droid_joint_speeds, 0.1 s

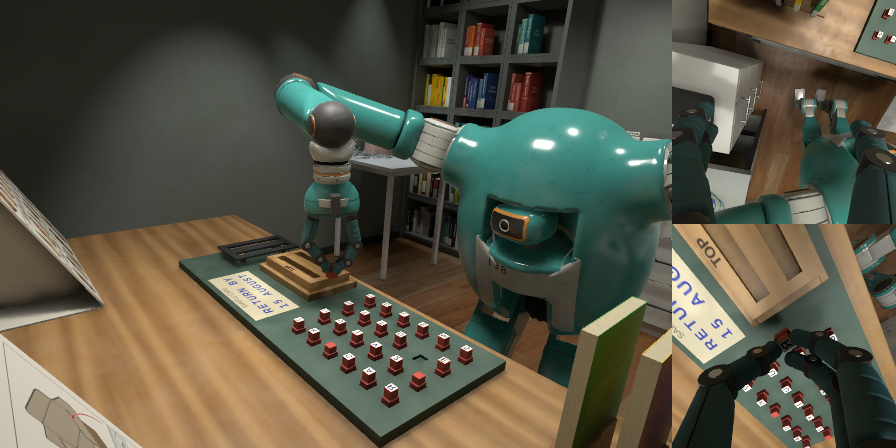R joints 126 82 -90 117 -73 83 102, 450 -227 92, -6 1 -100, -74 67 5, 4, tips 0 -10 145, 12 13 147, -12 8 145. L joints 150 97 -72 118 -46 115 -25, 329 277 322, 0 -1 -100, -1 -100 1, 126, tips 0 75 145, 12 -74 147, -12 -74 147. Torso joints 366. Base. Camera 1002 219 376, -75 -60 -29, -63 77 4

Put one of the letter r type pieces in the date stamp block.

[-0.20, 0.69, 0.02, 0.11, -0.08, 0.08, -0.58, 1.00, 0.000, 0.000, 0.000, 0.000, 0.000, 0.000, 0.000, 0.000, 0.000, -0.02, 0.00, -0.01, 0.01, -0.01, -0.02, 0.00, 0.00, 0.000, 0.000, 0.000, 0.000, 0.000, 0.000, 0.000, 0.000, 0.000, 0.005, 0.000, 0.000, 0.00]
